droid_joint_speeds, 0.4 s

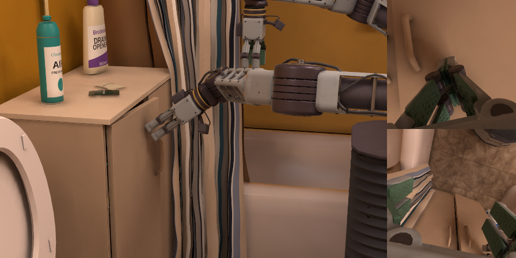R joints 118 53 -102 97 108 -98 43, 566 -272 855, 0 0 -100, 0 100 0, 112. L joints 93 9 -103 71 42 -60 81, 799 -56 719, 81 -1 -59, 1 100 1, 0. Torso joints 42. Camera 310 1545 1220, 22 -93 -29, -97 -23 0

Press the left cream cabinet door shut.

[0.00, 0.00, 0.00, 0.00, 0.00, 0.00, 0.00, 0.00, -0.04, -0.13, 0.03, -0.27, 0.03, 0.07, -0.12, 1.00, 0.001]
